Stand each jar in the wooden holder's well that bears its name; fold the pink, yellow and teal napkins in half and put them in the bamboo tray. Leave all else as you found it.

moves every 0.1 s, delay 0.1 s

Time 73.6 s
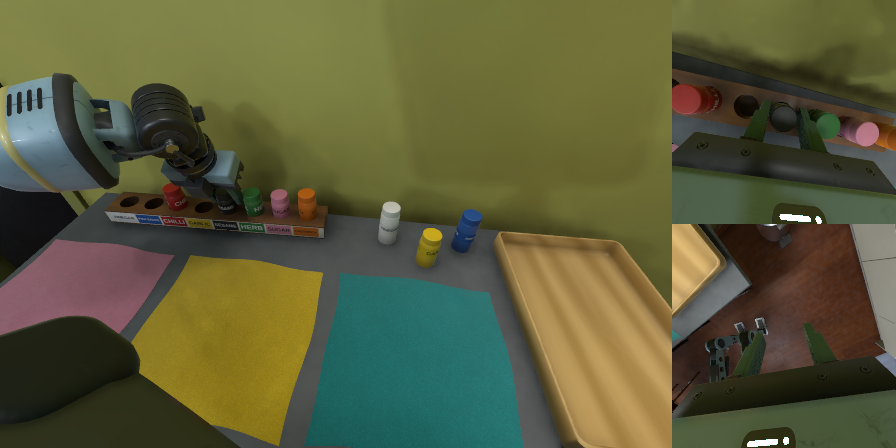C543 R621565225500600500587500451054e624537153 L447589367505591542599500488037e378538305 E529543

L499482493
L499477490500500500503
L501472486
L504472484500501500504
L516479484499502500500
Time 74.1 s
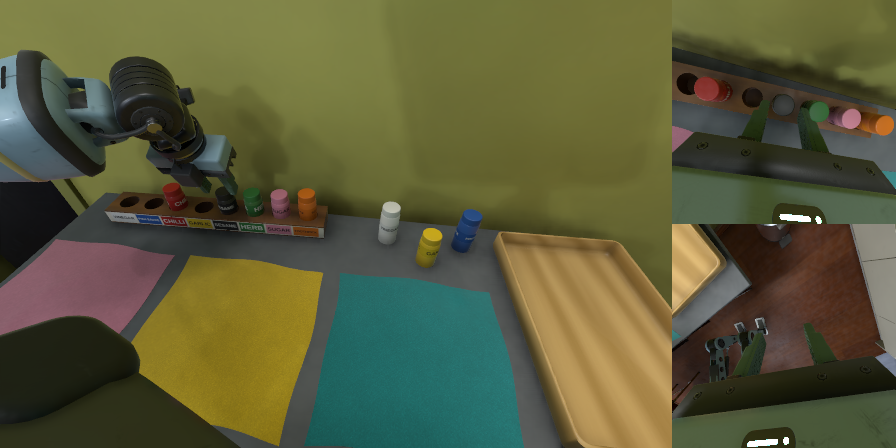C543 R621565225500600500587500451054e624537153 L447579363505590542599500489040e377536304 E529543

L529490484499503500500
L539497485500503501500
L542500485500504500504e527492521
L542500486500504500500e529490521
L542500486500504500500
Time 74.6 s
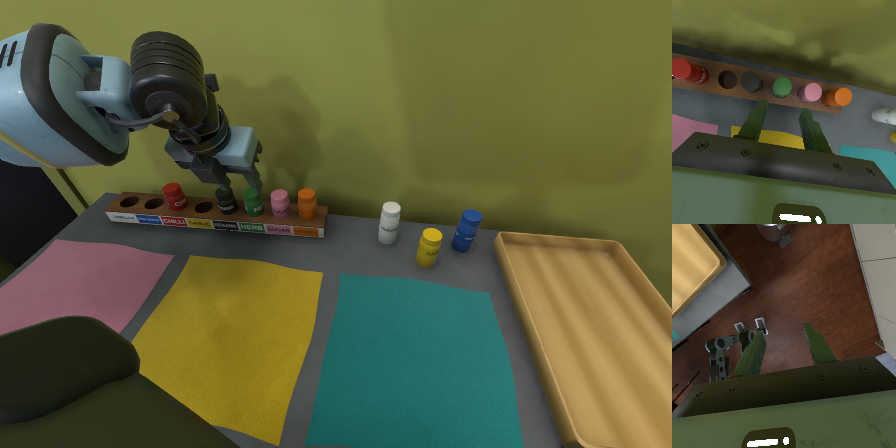C543 R621565225500600500587500451054e624537153 L462574354507591541599500483046e385533311 E529543

L543501485500504500500
L543501485500504500504
L543500485500504500500
L542500486500504500500
L542501486500504500500e537492513
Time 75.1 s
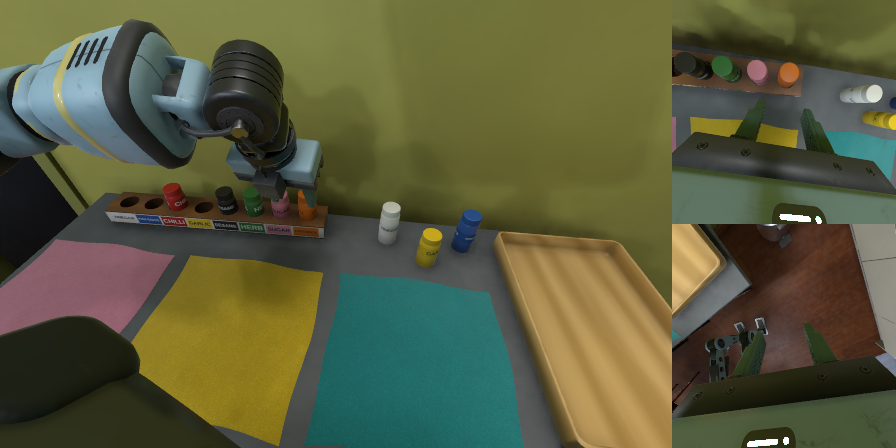C543 R621565225500600500587500451054e624537153 L485574346510591541597500476050e403530322 E529543

L542501485500504499504e539494511
L542500485500504499500e541495509
L542500485500504500500
L542500486500504500500
L542502486500504500503
